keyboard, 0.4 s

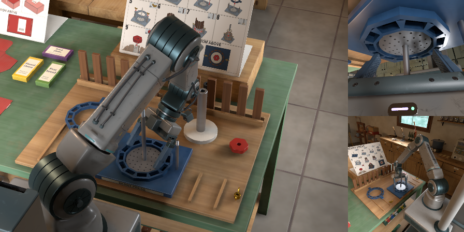R -77 1122 1125, -49 76 -42, 65 0 -76, 110. Base. Camera 1186, 0 66 75, 100 -1 0

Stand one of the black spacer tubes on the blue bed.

> d18 r37 w28 i1 e9 l2 x8
